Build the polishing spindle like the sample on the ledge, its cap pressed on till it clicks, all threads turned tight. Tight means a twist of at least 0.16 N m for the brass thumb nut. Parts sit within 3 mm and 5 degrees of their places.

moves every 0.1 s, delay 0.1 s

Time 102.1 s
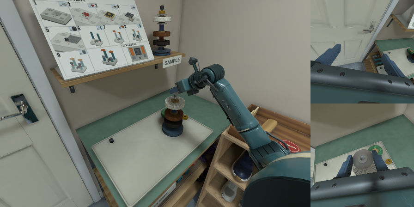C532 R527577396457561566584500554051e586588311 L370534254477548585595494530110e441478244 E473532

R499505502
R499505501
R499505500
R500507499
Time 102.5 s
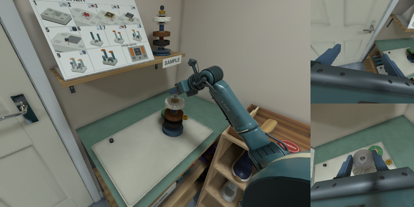C532 R527578397457560567584500554051e586588311 L370534254477548585595494530110e441478244 E473532

R500508499499500500500
R500509499
hold
hold
R500505499
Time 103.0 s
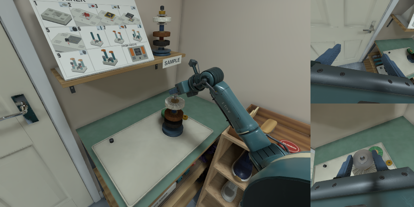C532 R527578397456559568584500554051e586589310 L370534254477548585595494530110e441478244 E473532

R500501500
R501500501
R502500501
R501501501
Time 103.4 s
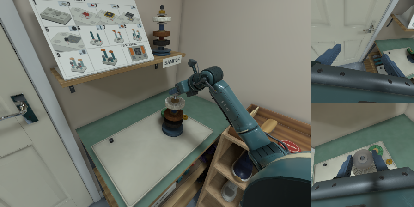C532 R527579397457561566584500554051e586588311 L370534254477548585595494530110e441478244 E473532

R500501502
hold
R499500501
R499500500
R499500499
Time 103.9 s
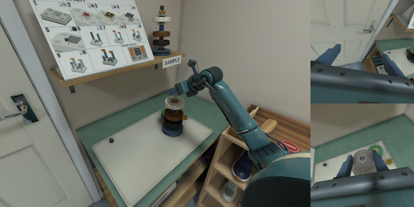C532 R527579397457561566584500554051e586588311 L370534254477548585595494530110e441478244 E473532

hold
R501500498
R502500499
R502499500
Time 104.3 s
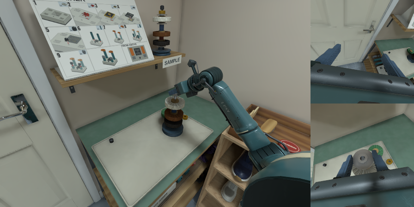C532 R527579396457561567584500554051e586589310 L370534254477548585595494530110e441478244 E473532

R502499501
R501499502
hold
R500500502
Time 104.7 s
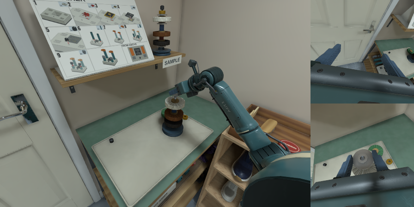C532 R527579397457561566584500555051e586588311 L370534254477548585595494530110e441478244 E473532

R500503501
R500505500
R500505500
hold
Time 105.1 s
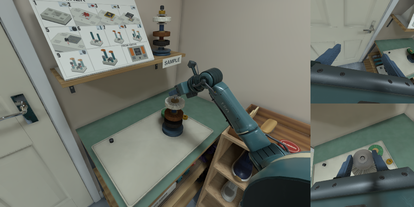C532 R527580397457561567584500554051e586589310 L370534254477548585595494530110e441478244 E473532

hold
hold
R501506499501500501500e499507494
R502512498502500502500
R501513499502500501500
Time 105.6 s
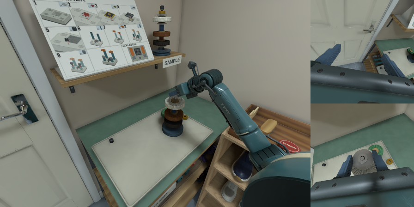C532 R527582397457560567584500554051e586590309 L370534254477548585595494530110e441478244 E473532

R501511499
R501508499502500501500
R501505499503500502500
R501505499503500501500
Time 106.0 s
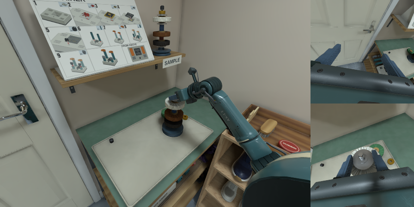C532 R527586396455557569584500554051e587594305 L370534254477548585595494530110e441478244 E473532

R501504499502500501500
R502503499501500501500
hold
hold
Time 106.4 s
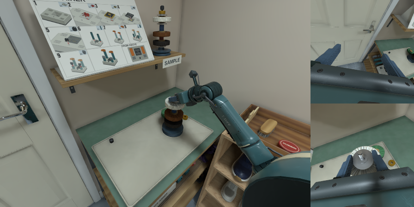C532 R527588396454553571584500555051e587596303 L370534254477548585595494530110e441478244 E473532

R501502499497500498500
R500502500495500497500
R500502501495500496500
R500502501495500497525
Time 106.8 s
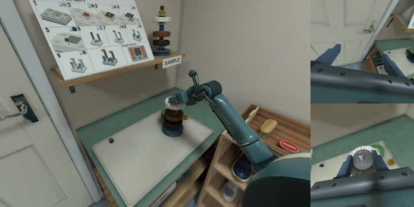C532 R527588397455556569584500555051e587594305 L370534254477548585595494530110e441478244 E473532

hold
R500500501499500499500
R500499500
hold
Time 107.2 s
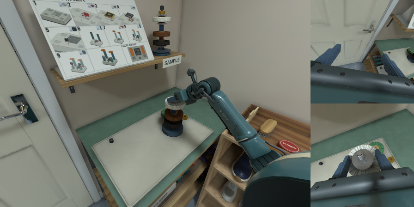C532 R527588397457561566584500555070e586593307 L370534254477548585595494530110e441478244 E473532

hold
hold
hold
R507498489
R515497477
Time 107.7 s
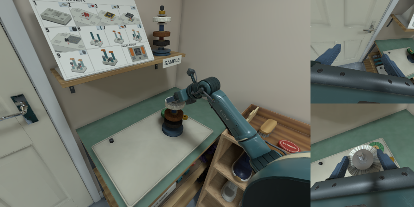C532 R527588396457561566584500555076e586593307 L370534254477548585595494530110e441478244 E473532

R522496468
R526498467500500500482e524504471
R530508482501501501500
R533520502501503501500
